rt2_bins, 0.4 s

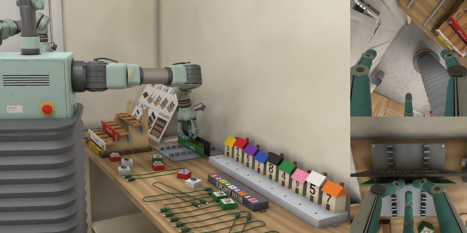R 444 -608 66, 7 -18 -98, -98 15 -9, 20, tips 0 -18 147, 16 9 147, -16 9 147. L 614 70 340, 0 0 -100, 0 -100 0, 142, tips 0 82 147, 71 -41 147, -71 -41 147. Base. Camera -1576 -348 666, 97 -9 -24, -9 -100 1

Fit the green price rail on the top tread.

0 129 127 119 128 128 128 218 128 128 128 128 128 128 128 128 128 128 128 128 128 128 128 0 128 128 128 128 128 128 128 128 128 128 128 128
